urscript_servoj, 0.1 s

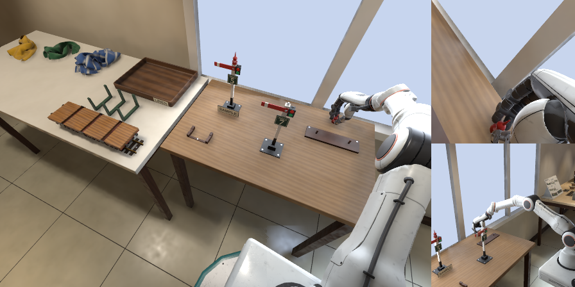R joints 4 60 53 28 46 -76, 890 56 30, 6 4 -100, 82 57 7, 9, tips 21 51 176, 34 82 178, 9 81 178, -14 57 89, -30 56 81. Torso joints 480. Base. Camera 7 195 738, 51 31 -80, 52 -85 0
servoj([0.0664, 1.0526, 0.9294, 0.4911, 0.8010, -1.3262])
rq_move(239)
set_thumb([0.021, 0.051, 0.176])
set_index([0.034, 0.082, 0.178])
set_middle([0.009, 0.081, 0.178])
set_ring([-0.014, 0.057, 0.089])
set_little([-0.030, 0.056, 0.081])
set_torso([0.480])
set_base([0.000, 0.000, 0.0000])

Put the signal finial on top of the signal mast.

servoj([0.0675, 1.0298, 0.9244, 0.4687, 0.8461, -1.3416])
rq_move(255)
set_thumb([0.022, 0.061, 0.174])
set_index([0.033, 0.077, 0.177])
set_middle([0.009, 0.077, 0.177])
set_ring([-0.014, 0.058, 0.087])
set_little([-0.029, 0.057, 0.079])
